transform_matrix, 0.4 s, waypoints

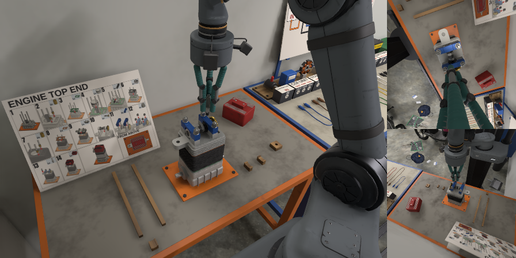R 508 -87 285, 0 -1 -100, 90 43 0, 14. Base. Camera 36 242 684, 65 -39 -65, -50 -87 2
matrix: -0.434 0.901 0.000 0.508 0.901 0.434 -0.010 -0.087 -0.009 -0.005 -1.000 0.285; gripper: 0.014
base: 0.000 0.000 0.000

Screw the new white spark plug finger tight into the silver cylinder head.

matrix: -0.871 0.491 -0.003 0.516 0.491 0.871 -0.006 -0.005 -0.001 -0.007 -1.000 0.265; gripper: 0.000
